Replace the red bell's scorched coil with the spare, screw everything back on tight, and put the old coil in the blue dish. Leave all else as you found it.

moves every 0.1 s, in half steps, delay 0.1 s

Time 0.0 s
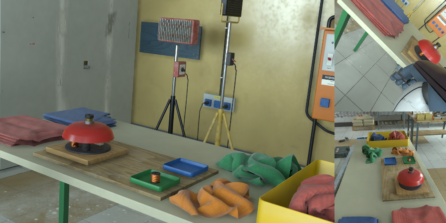C512 R331593555500600500554500584081t513490603i518589604m503590605r489590602l476588586e358548479

hold
B504500500
B515500500
B529500500
B543501500
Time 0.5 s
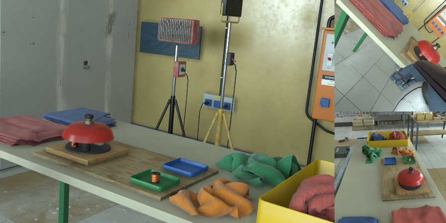C512 R333593558500600501554499584081t513490603i518589604m503590605r489590602l476588586e361548484

B554501500
R503502506 B561501500
B563501501
B561501501
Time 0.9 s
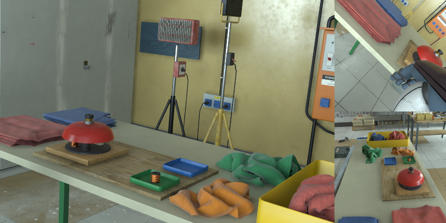C512 R345593577500600500554500584081t513490603i518589604m503590605r489590602l476588586e370548498

B555500500
B544500500
B532500500
B518500500
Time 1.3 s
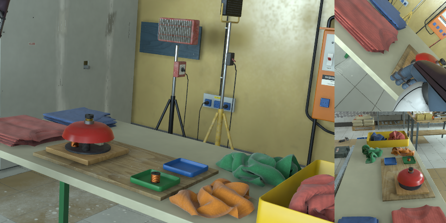C512 R357593596500600500554500584081t513490603i518589604m503590605r489590602l476588586e383548518

hold
hold
hold
hold
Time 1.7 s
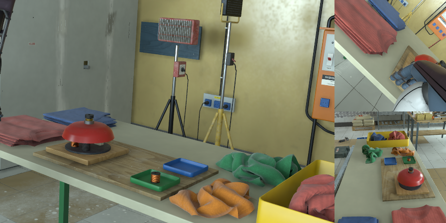C512 R358593597500600500554500584081t513490603i518589604m503590605r489590602l476588586e385548521

hold
hold
hold
hold
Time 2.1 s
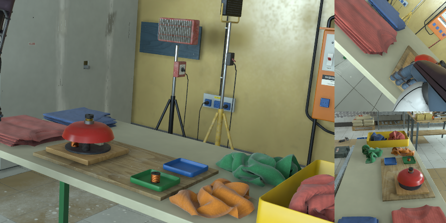C512 R358593598500600500554500584081t513490603i518589604m503590605r489590602l476588586e385548521

hold
Rm500499500
Ri498500500m500487500r500493501l500499501
Ri497500500m500460488r500468497l501483506
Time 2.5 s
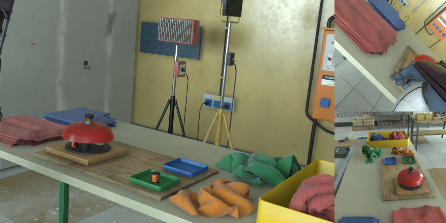C512 R358593597500600500554500584081t513490603i518589604m503589605r489590602l476588586e385548521

Ri496500500m501453471r501447476l505456499
Ri497500500m502463460r502454458l506447476
Rm502484468r501476461l504464460
Ri499500500r500496477l501487466
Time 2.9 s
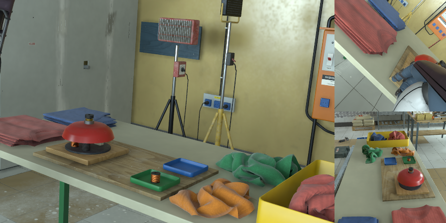C512 R358593597500600500554500584062t513490603i514589604m505539572r491535572l482537577e385548521

Rr500499494l500501485
Rr501500498l500500496
R501500503r501500498l501500498
R503496511504500500500r500501497
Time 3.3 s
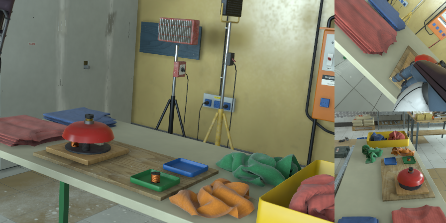C512 R358593597500600500554500584061t513489603i513589604m505537563r491534559l482533552e385548521

R506490523512500499500r500500497
R510480540521498500500e520504518
R515470556530498498500e531506526
R518458569537496499500e539506533
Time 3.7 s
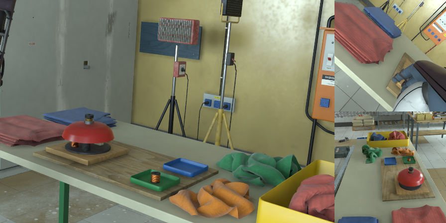C512 R360590604500599511554491584061t513489603i513589604m505537563r492534556l482533550e387549523

R516446579543492500500e545504538
R516434588552488501500e555502546
R512422591557484504500e563498552
R507410588559478504500e571492559
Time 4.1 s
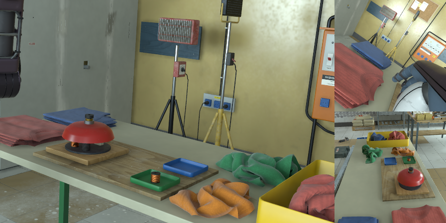C512 R363575624497588547547460578061t513489603i513589604m505537563r492534556l482533550e399549534

R501398582562472504500e577484564
R493392571561464505500e584476568
R484392559559454504500e589466571
R479396543554446502500e593456573
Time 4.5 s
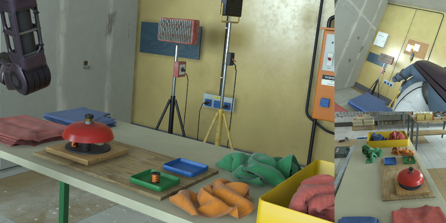C512 R362555638483565574534433566061t513489603i513589604m505537563r492534556l482533550e412547544

R476406528544440499500e594442571
R476420510533434493500e595430569
R479434498522432489500e591416567
R485450490508432489500e586404564
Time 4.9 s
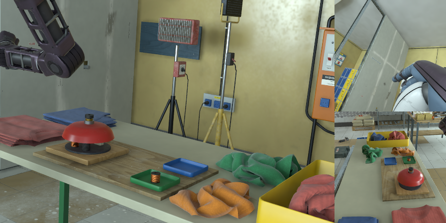C512 R356535643446543573501414552061t513489603i513589604m505537563r492534556l482533550e435531562

R490462485491432488500e574394560
R501472482475438484500e565384556
R517480482462446477500e558374547
R535488485453460470500e550368538
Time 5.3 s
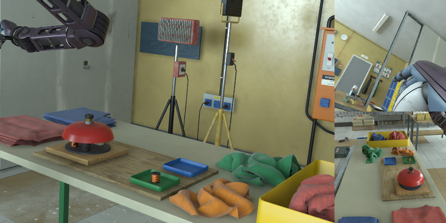C512 R356529638427558536468424557061t513489603i513589604m505537563r492534556l482533550e449507574

R556492489446476462500e544364528
R575490492443492458500e535364515
R591484499445506454500
R607478508449524452500
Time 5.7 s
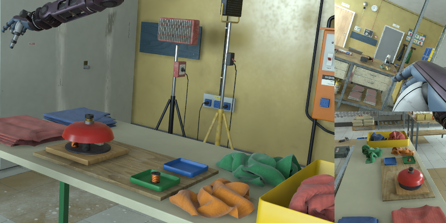C512 R372528636446584503446463576061t513489603i513589604m505537563r492534556l482533550e457480577

R613466509454536455500e513370484
R618456509462546457500e506382476
R616448508470552459500e500392470
R614438507478558461500
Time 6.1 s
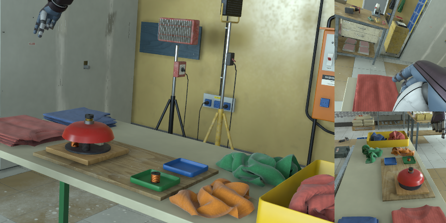C512 R395522637469595490463498593061t513489603i513589604m505537563r492534556l482533550e459460574

R608430506487560466500
R598426503493560471500
R590426498498558474500
R578430494502552479500
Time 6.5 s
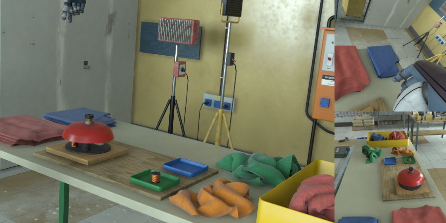C512 R418508638487599491507510599061t513489603i513589604m505537563r492534556l482533550e457440567

R567436493505546482500
R554444493508538486500e487456473
R541454492506530489500e487464477
R528464495507522492500
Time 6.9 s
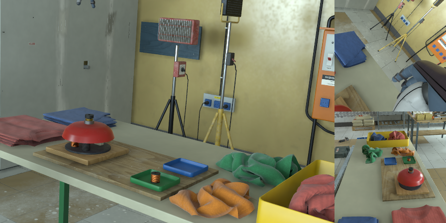C512 R433495637497600497538504592061t513489603i513589604m505537563r492534556l482533550e455430559

R517476498506516494500
R507488499502508496500
R498496499
hold
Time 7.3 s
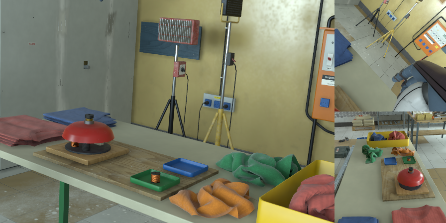C512 R437491636500600500547500588061t513489603i513589604m505537563r492534556l482533550e454426557

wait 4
R494498499
hold
hold
hold
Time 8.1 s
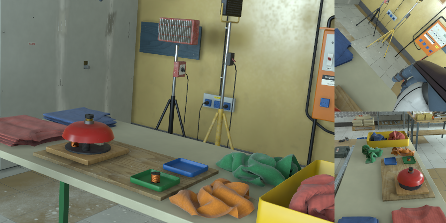C512 R436491636500600500547500588061t513489603i513589604m505537563r492534556l482533550e454426557

R496500500
R496506500
R496514500e499514502
R496522500e498524499
R496528500e498532499
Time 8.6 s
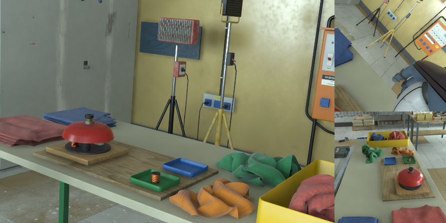C512 R436494636500600500547500588061t513489603i513589604m505537563r492534556l482533550e454428557

R497534501e500536500
R497542501e502542501
R496550500e501546503
R496554500e501548503
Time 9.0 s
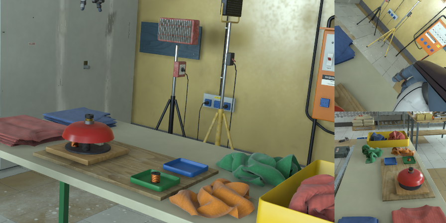C512 R436501636500600500547500588061t513489603i513589604m505537563r492534556l482533550e454434557

R496550500e501546503
R496540500e500542500
R496542498e500542500
R498540499e501542498
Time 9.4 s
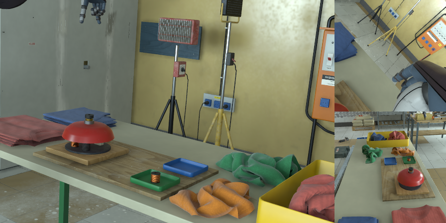C512 R436511636500600500547500588061t513489603i513589604m505537563r492534556l482533550e454444558

R497540501e500542500
R497538501e500542500
R496542500e500542500
R496542500e500542500
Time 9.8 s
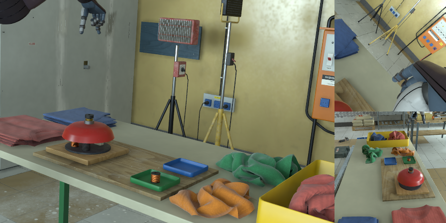C512 R436520636500600500547500588061t513489603i513589604m505537563r492534556l482533550e454453558

R496542500e500542500
R496538498e499540497
R496542498e501542498
R497542501e500544500
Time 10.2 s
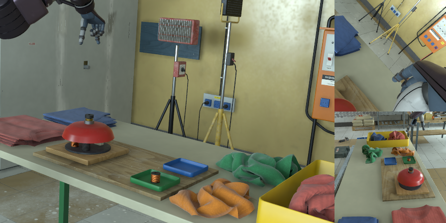C512 R436528636500600500547500588061t513489603i513589604m505537563r492534556l482533550e454461558

R497544501e500544500
R496542500e500544500
R496540500e500542500
R497538501e500540500
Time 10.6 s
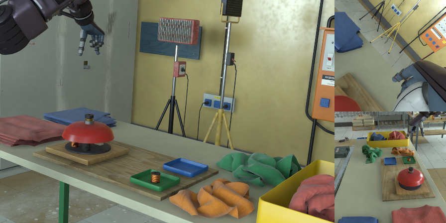C512 R436538636500600500547500588061t513489603i513589604m505537563r492534556l482533550e454471558

R498538499e500540500
R498542499e500542500
R496542500e500542500
R496542500e500542500
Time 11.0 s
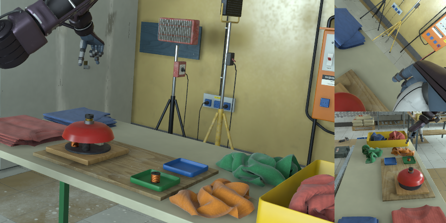C512 R436547636500600500547500588061t513489603i513589604m505537563r492534556l482533550e454481558

R496542500e500542500
R498542499e500542500
R498540499e500540500
R497538501e500540500
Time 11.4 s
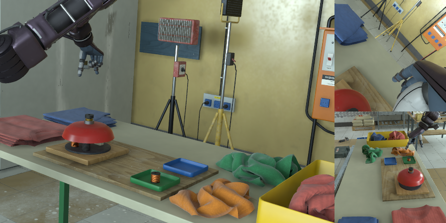C512 R436555636500600500547500588061t513489603i513589604m505537563r492534556l482533550e454488558

R496536500e500540500
R496540500e500542500
R498540499e500542500
R498540499e500542500
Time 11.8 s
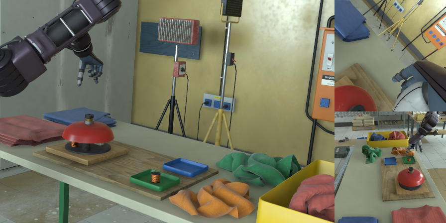C512 R436563636500600500547500588061t513489603i513589604m505537563r492534556l482533550e454496558

R497540501e500542500
R496536500e498540499
R496528500e497538496
R498520499e497528496
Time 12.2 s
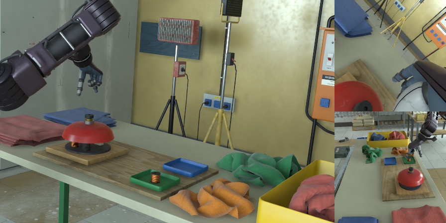C512 R436572636500600500547500588061t513489603i513589604m505537563r492534556l482533550e454507557

R498512499e499514497
hold
hold
R497502501500504500500t500501500i500499500
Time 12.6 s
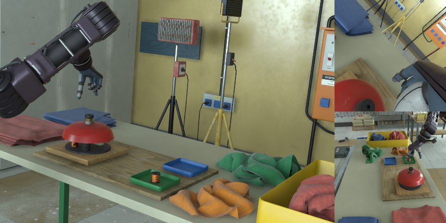C512 R436573636500600500547500588061t513489603i513589604m505537563r492534556l482533550e454509557

R498510504500522500500t500512501i500488501
R502518505500542500500i500489501
R501526507500560500500t500514501i500485501
R502528505500570500500t500512500i500488500
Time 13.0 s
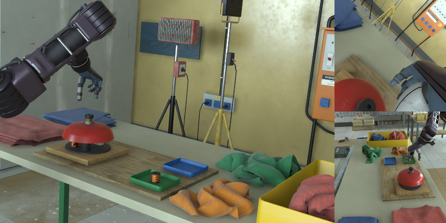C512 R437577637499600500568500573043t513501604i513577605m505537563r492534556l482533550e449508562

R502530505501578498500t500506500i500494500
R502530505499580497500t500506500i500496500
R500530504498580499500t501513499i501488499m500500499r500500499l500500499
R500530504500576500500t500503500i500498500m499500500e446522555
